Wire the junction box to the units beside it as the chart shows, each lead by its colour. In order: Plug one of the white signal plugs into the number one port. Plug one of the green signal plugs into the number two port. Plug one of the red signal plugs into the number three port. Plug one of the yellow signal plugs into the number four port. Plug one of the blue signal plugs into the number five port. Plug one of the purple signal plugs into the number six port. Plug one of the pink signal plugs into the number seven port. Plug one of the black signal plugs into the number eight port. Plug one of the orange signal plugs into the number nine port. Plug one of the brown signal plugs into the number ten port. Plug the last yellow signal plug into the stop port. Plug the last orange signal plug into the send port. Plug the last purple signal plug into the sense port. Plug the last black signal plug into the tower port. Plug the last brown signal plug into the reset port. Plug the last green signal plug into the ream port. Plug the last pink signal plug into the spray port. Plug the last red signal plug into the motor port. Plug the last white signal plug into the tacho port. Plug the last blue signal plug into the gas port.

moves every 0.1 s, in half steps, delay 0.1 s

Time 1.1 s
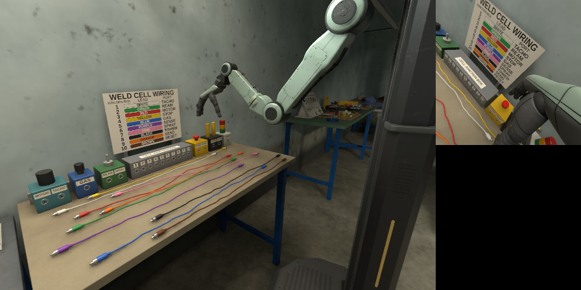C518 R485546543500600500413500549115t519487648i527625649m505626650r484626645e564537482

hold
Rm500498500
Ri497500500m500477498r500488501
Ri495500500m501448482r500451492
Ri493500499m502436455r502430465
Rm502455450r503441438
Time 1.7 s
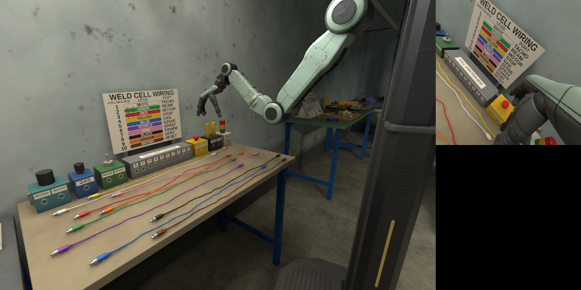C518 R485546543500600500413500549098t519487648i523624649m506584639r483591643e564537482

Rm502481465r503473446
Rr501495471
Rm500498492r500500491
Rm500500494
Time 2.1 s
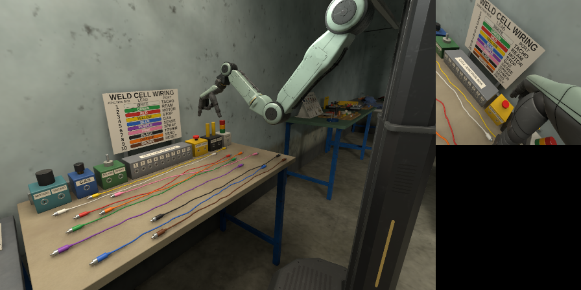C518 R485546543500600500413500549080t520487647i520621650m508553595r486548581e564537482

R500494500m500500496r500500499
R500480500e500482500
R500466500e501466498
R500464500e501460498
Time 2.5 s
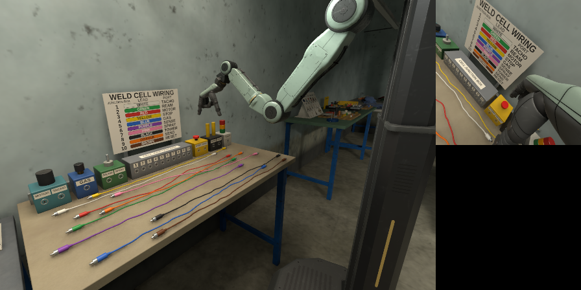C518 R485543543500600500413500549080t520487647i520621650m508553590r487548580e564536483

R501476498e501472498
R500490500
hold
hold
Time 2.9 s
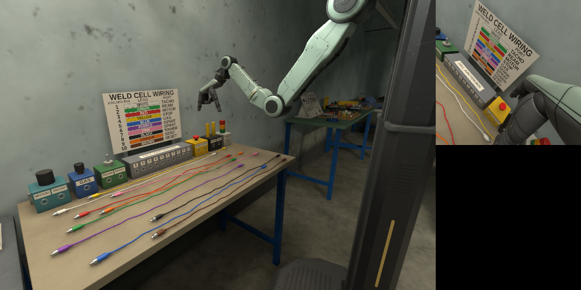C518 R485539543500600500413500549080t520487647i520621650m508553590r487548580e564530482

R500498500
hold
R507500499t500502500i500499500
R532504509499504502500t500505501i500495500
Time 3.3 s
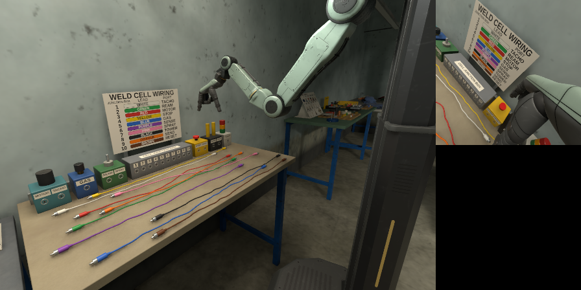C518 R485539543500600500413500549080t520487648i520621650m508553590r487548580e564530482

R563508520496510502500t500508501i500493500
R595514527495514504500t500510501i500494499
R618520531494516506500t500511500
R627524528493518505500t500510500i500495499
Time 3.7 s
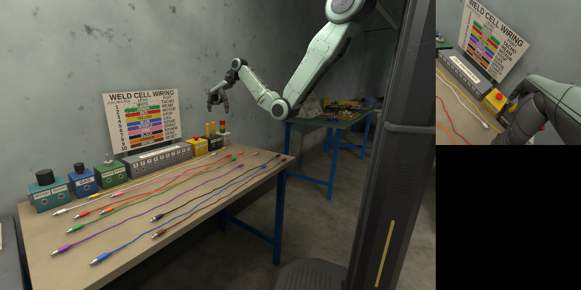C518 R501541548497600498417499556064t520498649i520610651m508553590r487548580e572534482

R627526524493520505500t500510500i500493500
R627528519494520506500t500509498i500491495
R628528518494520506500t500510492i500490490
R630528514494522506500t501511485i501491485
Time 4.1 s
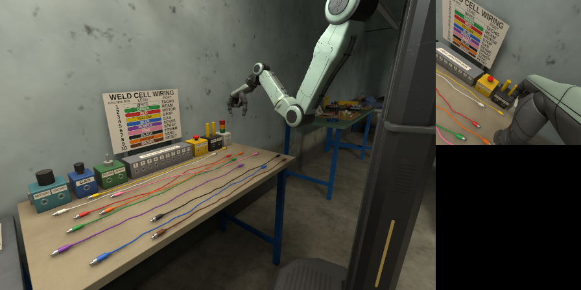C518 R529547553491599494427497568046t520511648i520599647m508553589r487548580e588541477

R630528510494522506500t502510482i502491485
R630530505494522506500t502508488i502491491
R628530502494524506500t501508494i502491496
R627532499493526508500t500509498
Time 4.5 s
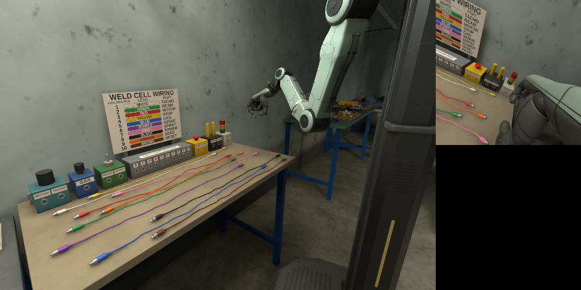C518 R557553555483598492440496580027t522524629i522587631m508553589r487548580e600545468

R629534495495526509500t500508500i501495500
R630534494495526509500i500495500
R628534490495526509500t500501500
R627536487497526510500
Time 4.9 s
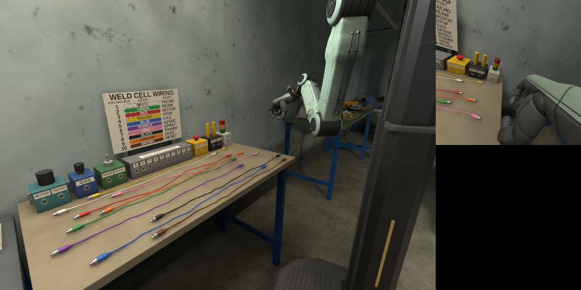C518 R586560554474596492457495590014t522533629i523580631m508553589r487548580e608548459

R627536487497528510500t500501500
R628536485497530510500t500500499i500498499
R626538484497530510500t501503498i501495498m500500498r500501498
R625538483500528509500t500502500i500499500m500500501r500501500
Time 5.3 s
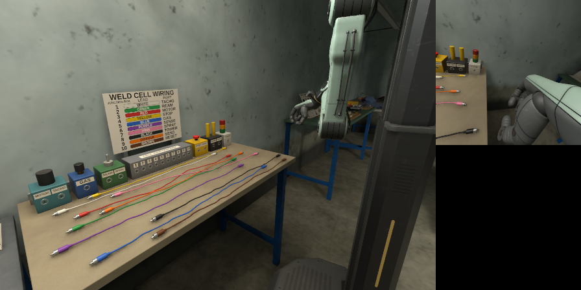C518 R613568551464593497478494597013t522533628i523578630m508552589r486548580e611548452

R625538482500528509500t500502500i500498500m500500499r500500499
R625538479500528509500t500500501i500503501m500500501r500500501
R619534480500528509500
R594528484501522507500r500500501
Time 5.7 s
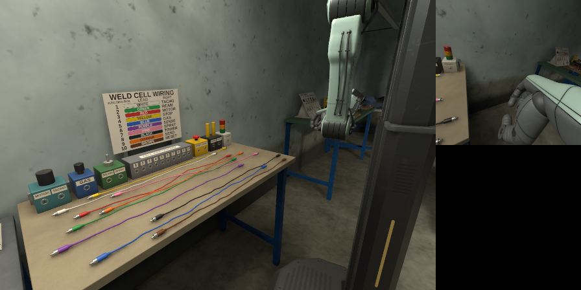C518 R640576547456589506500493600011t522535628i524577630m508552589r486549579e615548451

R566520489501514503500
R535510495500508500500
hold
hold
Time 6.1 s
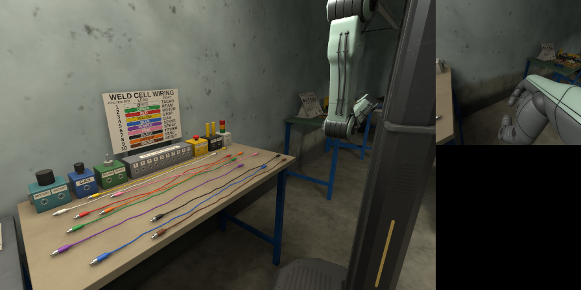C518 R653579546453588511510493599011t522535628i524578630m508552589r486549580e618548452

hold
B500500502
B500500507
B500500513
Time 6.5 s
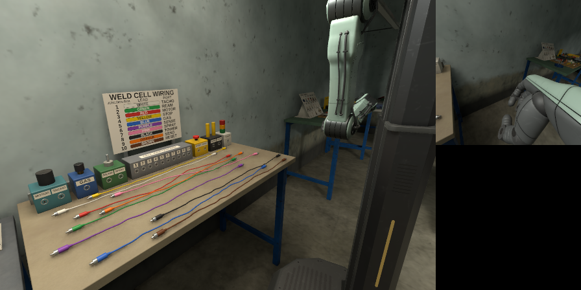C518 R652579546454588511509493599011t522535628i524578630m508552589r486549580e618548452

B500500520
R497500501 B500500527
B500500533
B500500538
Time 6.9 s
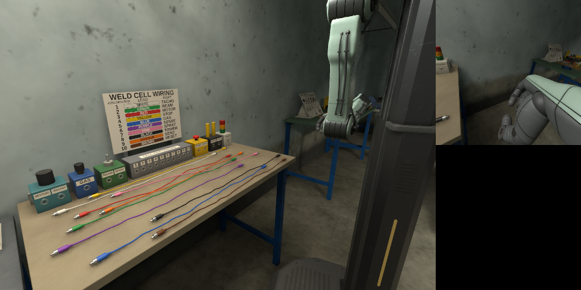C518 R644579548453588507503493600011t522535628i524578630m508552589r486549580e617548451

B500500543
B500500548
B500500553
B500500557
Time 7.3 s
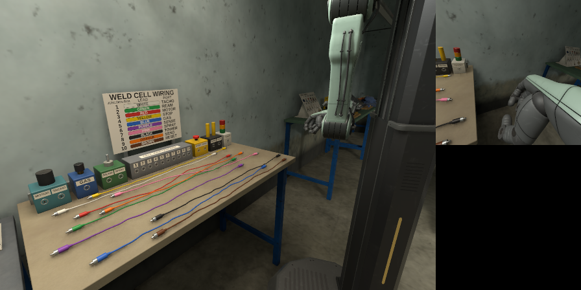C518 R627579549453588501489493599011t522535628i524578630m508552589r486549580e614548450

B500500560
R498500499 B500500563
B500500565
B500500566
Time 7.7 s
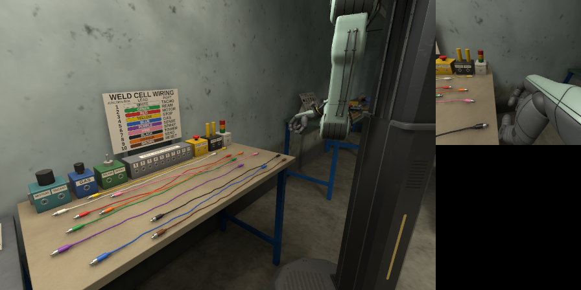C518 R605579548453588492470493595011t522535628i524578630m508552589r486549580e611548448

B500500567
B500500568
B500500567
B500500566
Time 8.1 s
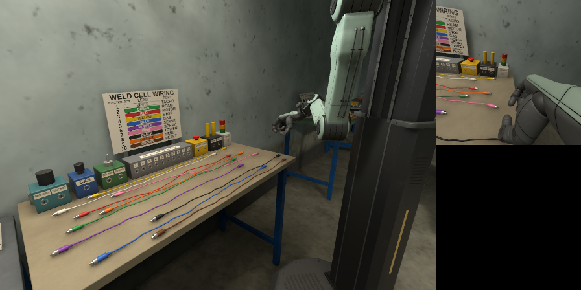C518 R581579541456588482451493587011t522535628i524578630m508552589r486549580e608548445

B500500564
B500500562
B500500559
B500500555
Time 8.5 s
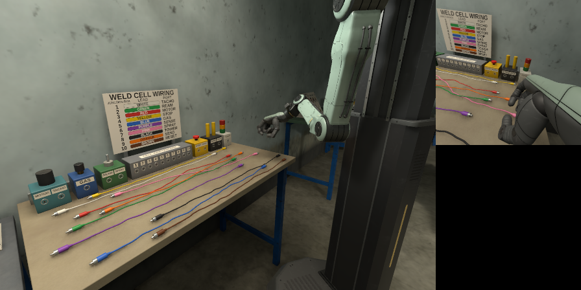C518 R560579531460588474435493576011t522535628i524578630m508552589r486549580e605548441

B500500551
B500500547
B500500542
R502498501 B500500536
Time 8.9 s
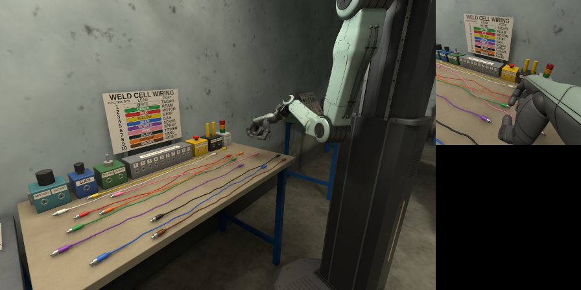C518 R545579520465588468424493565011t522535628i524578630m508552589r486549580e604548438

B500500530
B500500524
B500500517
R502500501 B500500511
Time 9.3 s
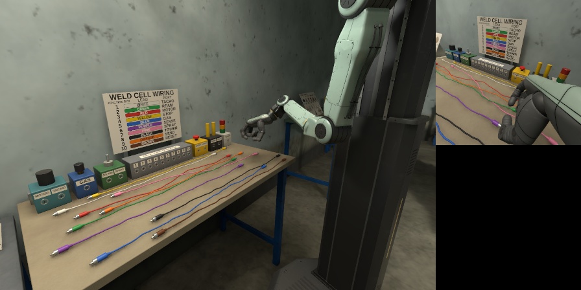C518 R538579512468588465419493558011t522535628i524578630m508552589r486549580e603548436

hold
B503500498
B508500490
B515500482
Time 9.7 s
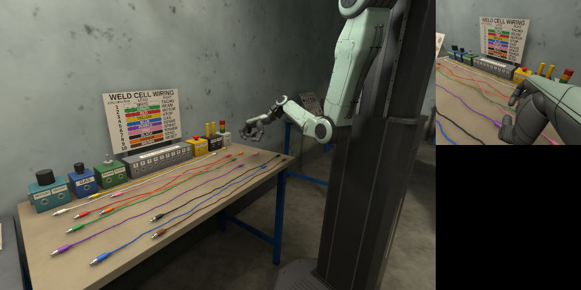C518 R537579512468588465418493557011t522535628i524578630m508552589r486549580e603548436

B521499474
B527499468
B532499463
R499500502 B537499457
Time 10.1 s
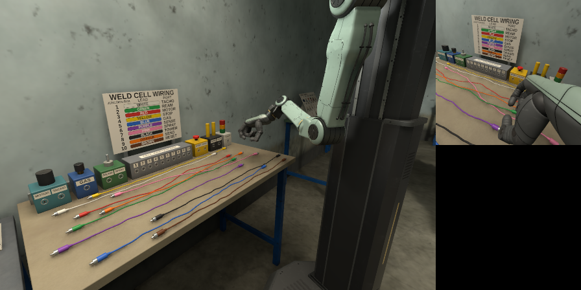C518 R535579514465588468424493564011t522535628i524578630m508552589r486549580e595548433

B542498451
B546498446
R498502499 B550497442
B553497439
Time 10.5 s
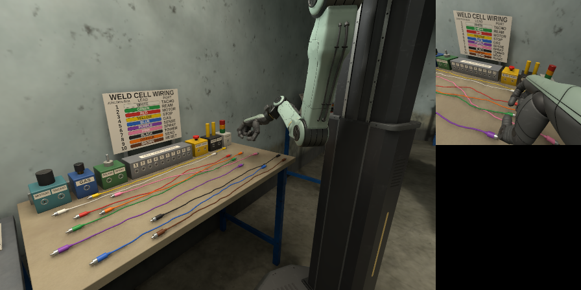C518 R532579518460588474434493575011t522535628i524578630m508552589r486549580e580548429

B555497438
B556497435
B557496433
B557496434
